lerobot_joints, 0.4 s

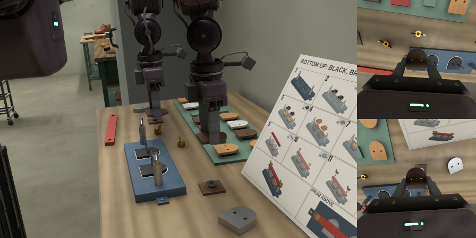R joints 108 36 -121 111 -66 6 -20, 436 -148 123, 0 0 -100, 6 -100 0, 53. L joints 101 30 -112 126 -72 -2 7, 341 90 119, 0 0 -100, 6 -100 0, 53. Torso joints 799. Base. Camera 275 -854 398, 13 94 -31, 99 -16 -7
{"right_j1.pos": 108.1, "right_j2.pos": 35.6, "right_j3.pos": -120.7, "right_j4.pos": 111.2, "right_j5.pos": -66.1, "right_j6.pos": 6.4, "right_j7.pos": -20.4, "right_grip.pos": 48, "left_j1.pos": 101.2, "left_j2.pos": 30.1, "left_j3.pos": -111.7, "left_j4.pos": 125.6, "left_j5.pos": -71.6, "left_j6.pos": -1.6, "left_j7.pos": 6.7, "left_grip.pos": 48, "t1.pos": 799.2, "forward.pos": 0.0, "left.pos": 0.0, "turn_left.pos": 0.0}

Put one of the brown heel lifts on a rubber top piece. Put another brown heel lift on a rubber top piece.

{"right_j1.pos": 108.5, "right_j2.pos": 35.6, "right_j3.pos": -120.5, "right_j4.pos": 111.4, "right_j5.pos": -66.4, "right_j6.pos": 6.8, "right_j7.pos": -20.2, "right_grip.pos": 39, "left_j1.pos": 100.6, "left_j2.pos": 13.9, "left_j3.pos": -111.2, "left_j4.pos": 123.7, "left_j5.pos": -69.1, "left_j6.pos": -1.8, "left_j7.pos": 21.5, "left_grip.pos": 39, "t1.pos": 796.5, "forward.pos": 0.2, "left.pos": 0.1, "turn_left.pos": 0.0}
